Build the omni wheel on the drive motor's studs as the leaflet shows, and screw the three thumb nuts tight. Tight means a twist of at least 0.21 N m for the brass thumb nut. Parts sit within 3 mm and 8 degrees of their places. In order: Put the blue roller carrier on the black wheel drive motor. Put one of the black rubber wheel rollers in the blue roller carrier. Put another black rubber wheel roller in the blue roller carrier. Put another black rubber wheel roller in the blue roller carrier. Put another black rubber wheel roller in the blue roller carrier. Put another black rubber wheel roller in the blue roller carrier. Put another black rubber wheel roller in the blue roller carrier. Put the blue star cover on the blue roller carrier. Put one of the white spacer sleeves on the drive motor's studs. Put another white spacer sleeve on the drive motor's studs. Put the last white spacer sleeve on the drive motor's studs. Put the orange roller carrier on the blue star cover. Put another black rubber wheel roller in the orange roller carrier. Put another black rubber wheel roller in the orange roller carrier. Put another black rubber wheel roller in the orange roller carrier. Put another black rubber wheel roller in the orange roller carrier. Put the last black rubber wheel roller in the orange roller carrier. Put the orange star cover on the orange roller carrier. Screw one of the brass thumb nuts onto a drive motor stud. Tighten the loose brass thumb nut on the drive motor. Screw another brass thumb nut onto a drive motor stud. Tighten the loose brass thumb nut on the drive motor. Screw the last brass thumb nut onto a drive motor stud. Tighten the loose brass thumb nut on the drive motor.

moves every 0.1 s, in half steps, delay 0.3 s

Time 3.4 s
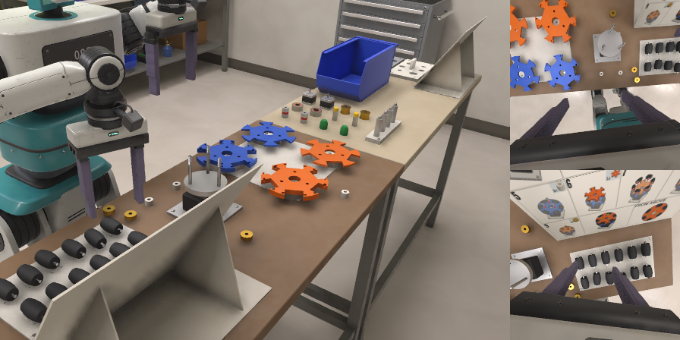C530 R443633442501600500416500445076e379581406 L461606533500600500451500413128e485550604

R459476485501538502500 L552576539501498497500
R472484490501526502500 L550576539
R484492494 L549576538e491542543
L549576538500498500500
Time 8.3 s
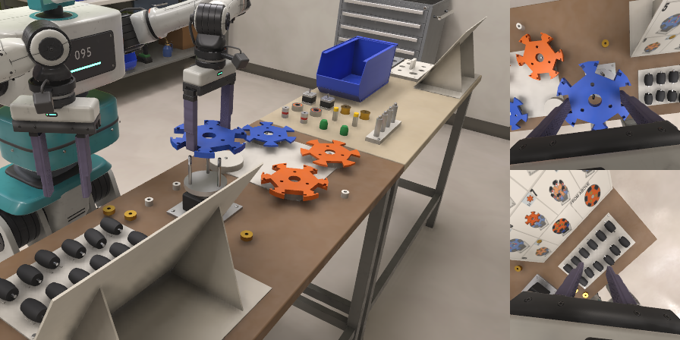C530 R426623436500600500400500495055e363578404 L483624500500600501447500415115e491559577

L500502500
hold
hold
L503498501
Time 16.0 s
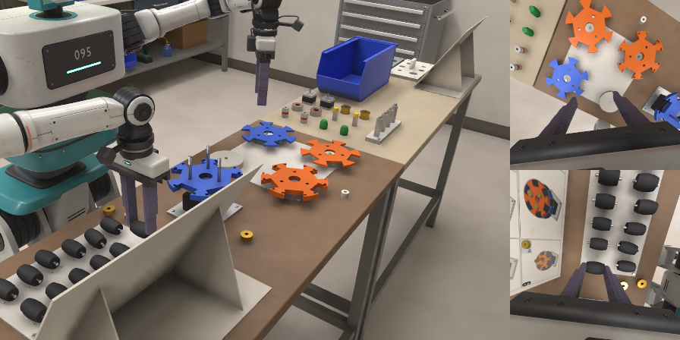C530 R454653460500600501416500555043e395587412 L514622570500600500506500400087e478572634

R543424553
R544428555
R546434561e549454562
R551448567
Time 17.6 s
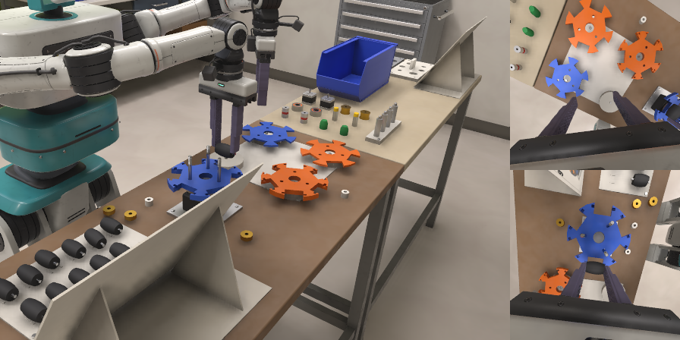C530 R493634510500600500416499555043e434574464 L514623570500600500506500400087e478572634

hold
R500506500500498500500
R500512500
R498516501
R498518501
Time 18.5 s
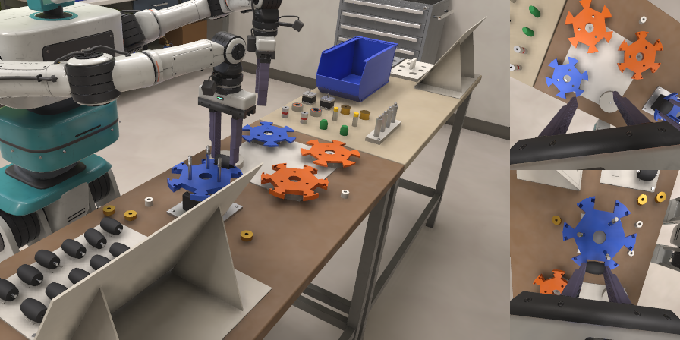C530 R493641511500600500416500554043e435578463 L514623570500600500506500400087e478572634

hold
hold
R500500500500500500512
hold
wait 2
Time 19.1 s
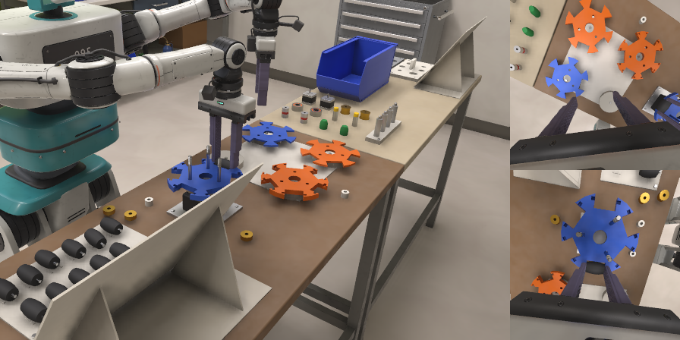C530 R493643510500600501416500554043e435579462 L514623570500600500506500400087e478572634

hold
hold
R499490498
R497474499
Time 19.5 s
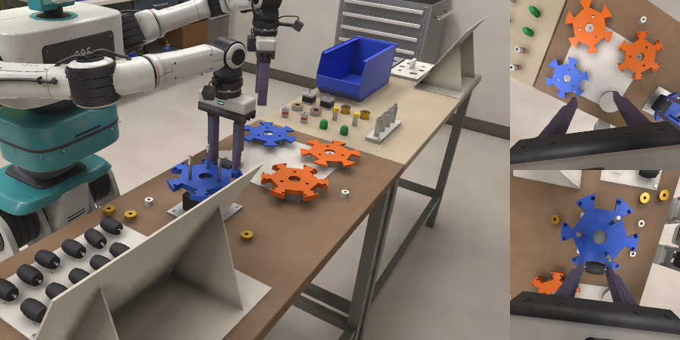C530 R493643510500600501416500554055e435579462 L514623570500600500506500400087e478572634

R484456489
R463442475
R443440459
R431448452
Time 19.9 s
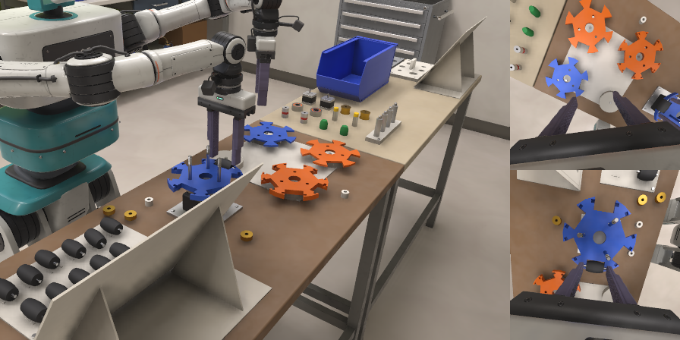C530 R492639510500600501416500554055e434577462 L514623570500600500506500400087e478572634

R431458452
R440468456
R440482458
R434496454
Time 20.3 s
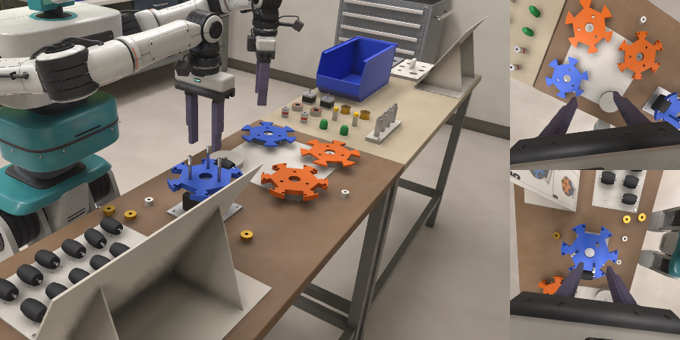C530 R479627501501600501416501554055e428571449 L514623570500600500506500400087e478572634

R431516452
R432542453499500503500
R434558454
R437564455
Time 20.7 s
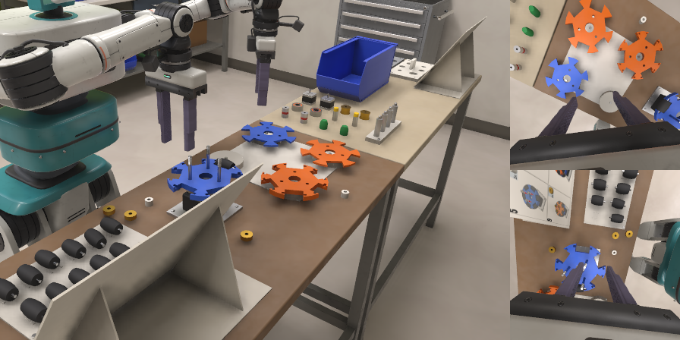C530 R465624491501600501416501554055e420569435 L514623570500600500506500400087e478572634

R434564454
R435564456
R437564455
R437562455
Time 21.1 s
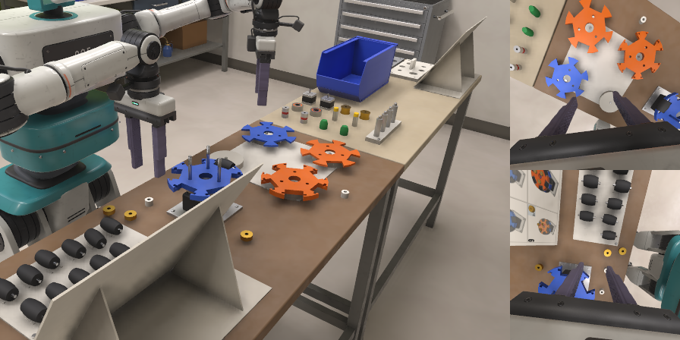C530 R451637481501600500416501554055e408576421 L514623570500600500506500400087e478572634

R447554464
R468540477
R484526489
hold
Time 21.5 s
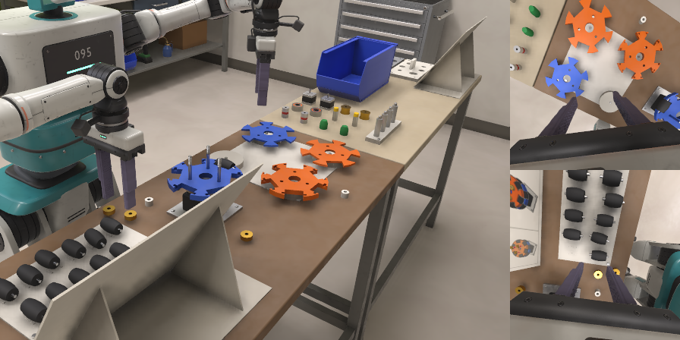C530 R437651471501600500416500554055e394584411 L514623570500600500506500400087e478572634

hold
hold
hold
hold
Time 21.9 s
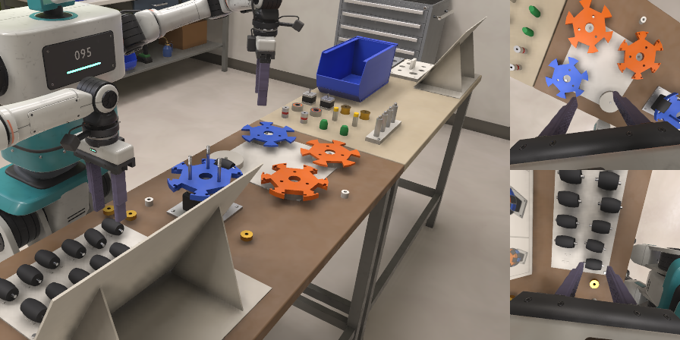C530 R434655469500600500416500554055e388588409 L514623570500600500506500400087e478572634

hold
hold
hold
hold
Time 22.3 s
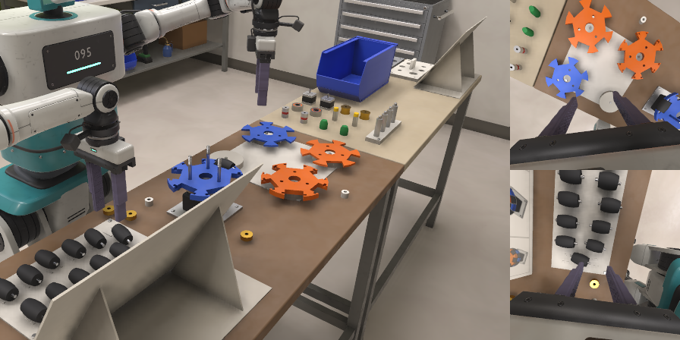C530 R434655469500600500416500554055e388587409 L514623570500600500506500400087e478572634

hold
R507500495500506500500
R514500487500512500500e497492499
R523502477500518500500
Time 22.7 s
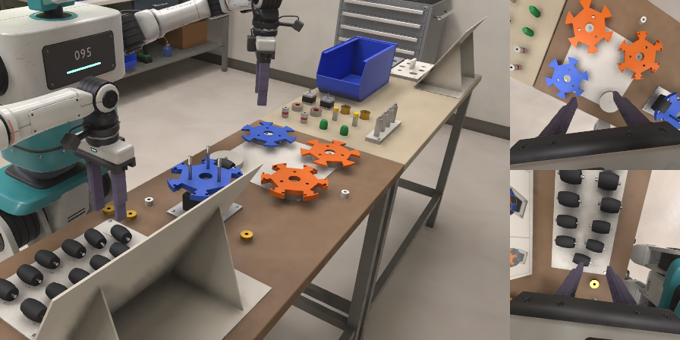C530 R434655469500600500416500554055e389587409 L514623570500600500506500400087e478572634

R528502470500524500500
R525500476500522500500
R517500484500514500500
hold
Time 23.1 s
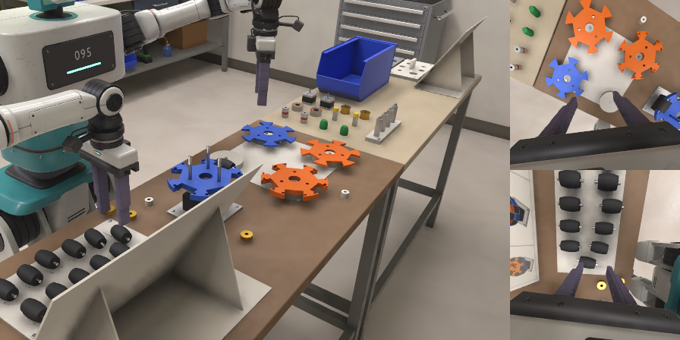C530 R437655465500600500422500563055e388587409 L514623570500600500506500400087e478572634

R503500497
hold
hold
hold
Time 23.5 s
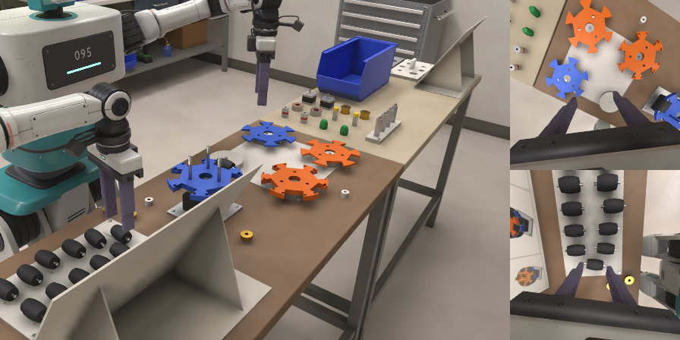C530 R441655462500600500428499570055e388587408 L514623570500600500506500400087e478572634

R499504503497502497500
R499508503495502493500
R499514503492500492500
R498520501493500494500
R500524500
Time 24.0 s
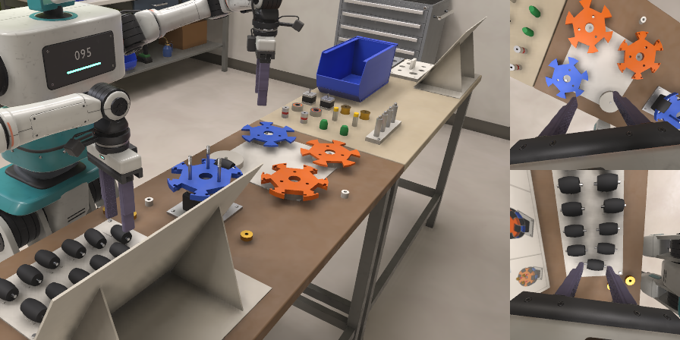C530 R441656462501600499429502570055e388587408 L514623570500600500506500400087e478572634

R502522499
R502512499
hold
hold
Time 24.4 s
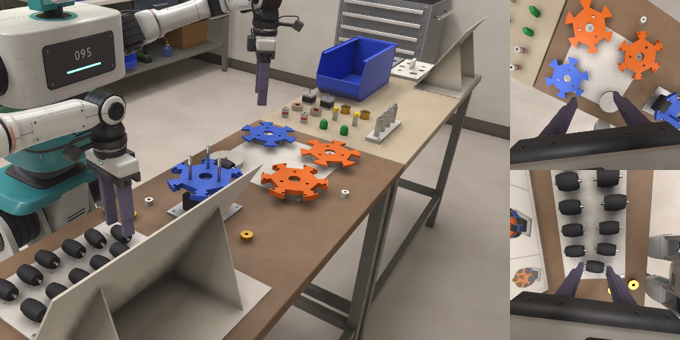C530 R441660462505600495429507570055e388589409 L514623570500600500506500400087e478572634

R497500499500500500479
hold
R500500500
hold
hold
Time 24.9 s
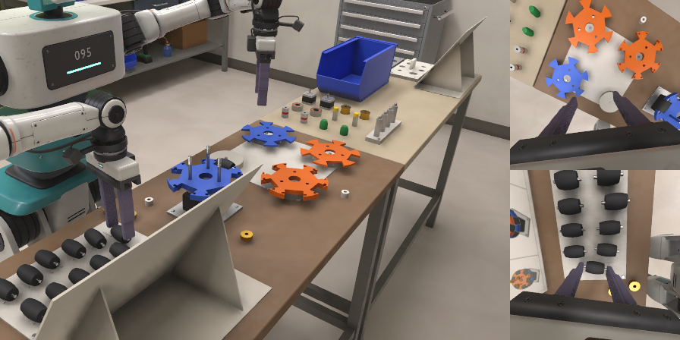C530 R440661462505600495429507570055e388589409 L514623570500600500506500400087e478572634

hold
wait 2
R501480502
R505456502500502500500
R522430510500508500500
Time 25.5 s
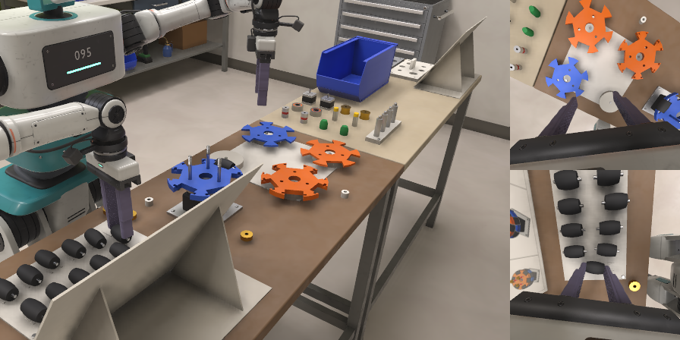C530 R441661462505600495429507570043e388589409 L514623570500600500506500400087e478572634

R539416520502516499500
R557418530503522501500
R568426536503526501500e566454541
R573430538502528499500
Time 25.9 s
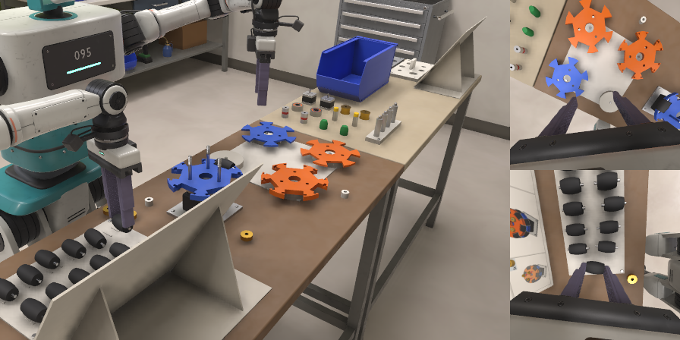C530 R443652463505600495431507572043e390585409 L514622570500600500506500400087e478572634

R573430538502530499500
R573430538502530499500
R573434538502528499500
R571452537502526499500
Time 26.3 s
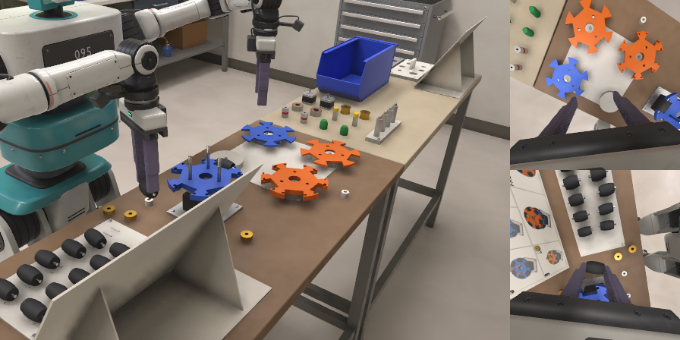C530 R457635471503600496447505584043e404575418 L514623570500600500506500400087e478572634

R571472537504528498500
R580488539502532499500
R589500544502534499500
R592510545502536499500
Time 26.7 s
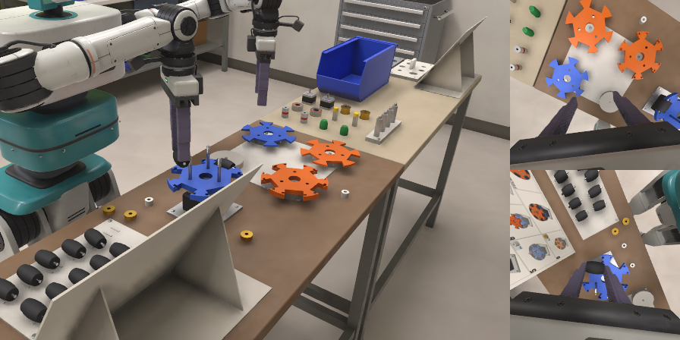C530 R473621479501600498467503594043e417568432 L514623570500600500506500400087e478572634

R588522542502534499500
R564552531501524497500
R538580518498514496500
R519576505
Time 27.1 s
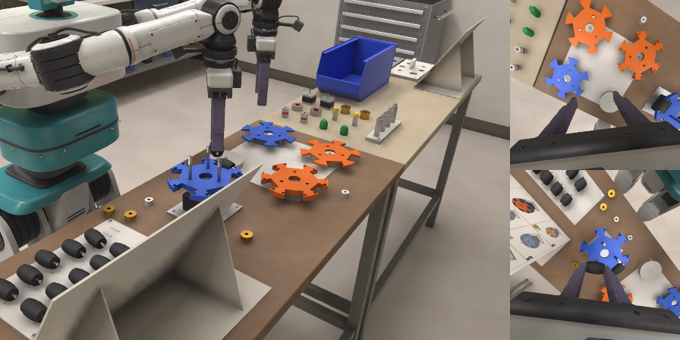C530 R492620489499600500492500600043e429567451 L514623570500600500506500400087e478572634

R504554500
R501528497
hold
hold
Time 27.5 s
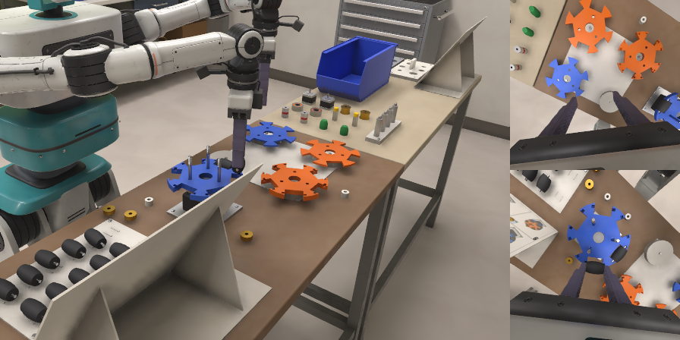C530 R501634494500600500505500600043e434574462 L514623570500600500506500400087e478572634

hold
R498500501500502500500
R501502502
R501510502
R500518500
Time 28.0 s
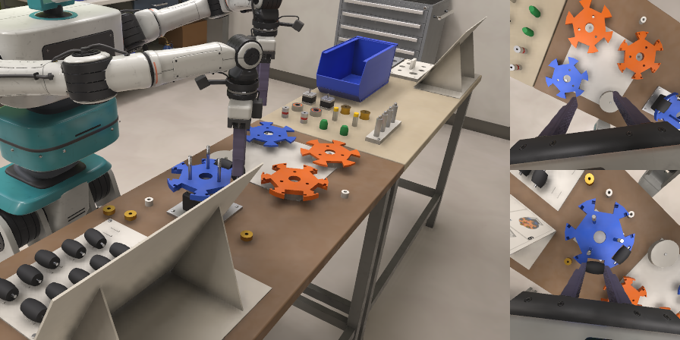C530 R501637494500600500505500600043e434576461 L514623570500600500506500400087e478572634

R499522498
R500522500
R500514500
R500504500
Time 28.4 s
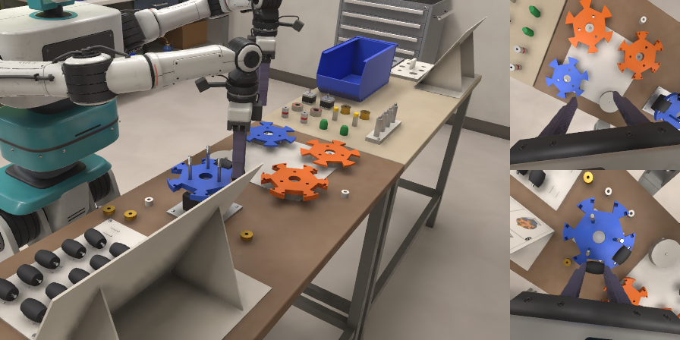C530 R501640494500600500506500600043e434577461 L514623570500600500506500400087e478572634

hold
hold
R500500500500500500512
hold
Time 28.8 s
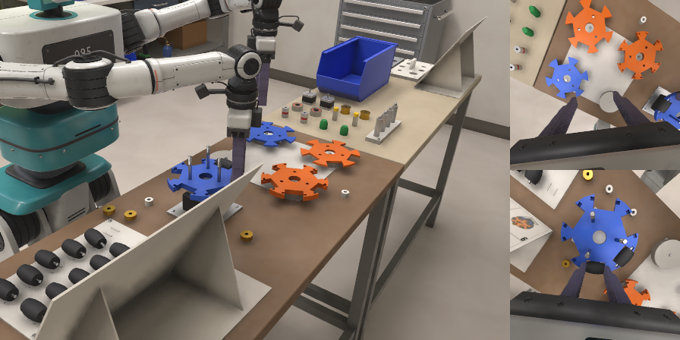C530 R501643494500600500506500600043e434579460 L514623570500600500506500400087e478572634

hold
hold
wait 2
R500490500
R497472499500498500500
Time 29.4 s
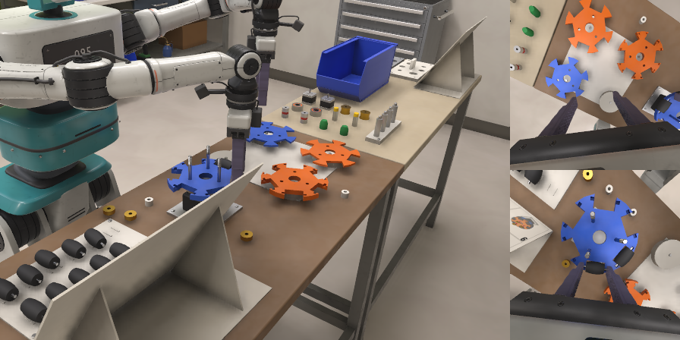C530 R501643494500600500506500600055e434579460 L514623570500600500506500400087e478572634

R486450489500492500500
R466432471500482500500
R456432465500478500500
R459446466501478502500
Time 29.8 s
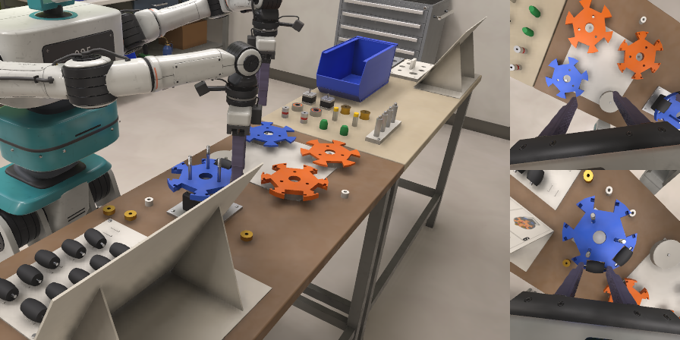C530 R501640494500600500505500600055e434577460 L514623570500600500506500400087e478572634

R456468465501476502500
R449490459501474502500
R442514451499470503500
R436532447499466503500
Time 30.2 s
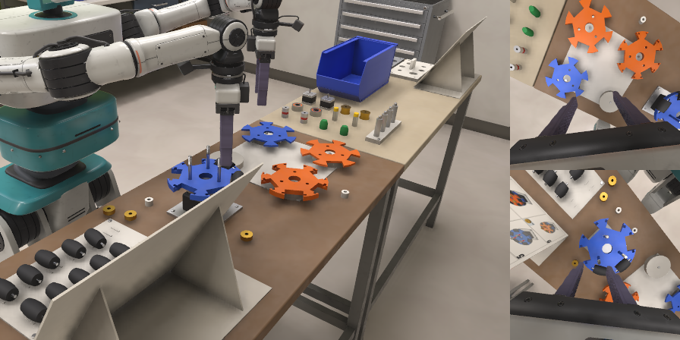C530 R493626487501600500490500600055e429570449 L514622570500600500506500400087e478572634

R433544446501466502500
R432546444501464502500
R431548443501464502500
R432550444501464502500
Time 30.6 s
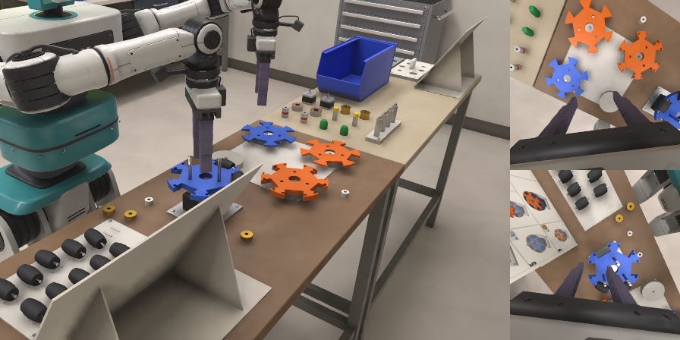C530 R480628477501600499467501594055e419572434 L514623570500600500506500400087e478572634

R432552444499464503500
R432552444499464503500
R432552444501466502500
R434550444501466502500
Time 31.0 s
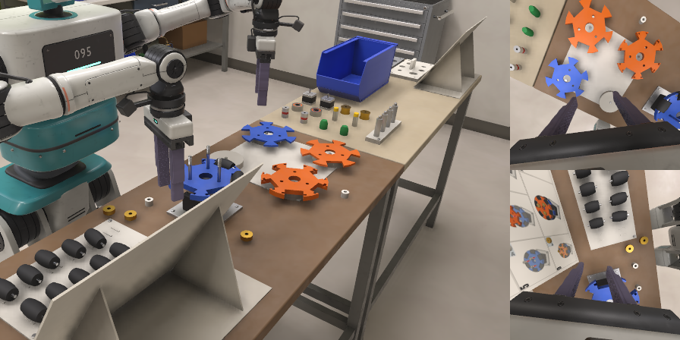C530 R465639464501600500442500582055e405579418 L514623570500600500506500400087e478572634

R443544455500470500500
R460532469500480500500
R479518483499490503500
R493508494499496503500
